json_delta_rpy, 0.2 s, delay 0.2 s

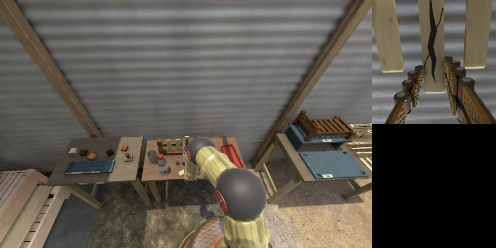R 707 70 184, 100 -8 -1, 8 100 0, 33. Camera 59 181 1082, 67 -11 -73, -15 -99 0

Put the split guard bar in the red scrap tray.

{"arm": {"position": {"x": -28.9, "y": -13.1, "z": 4.1}, "rotation": {"roll": -0.1, "pitch": 8.5, "yaw": 3.2}, "grip": 0.17}}
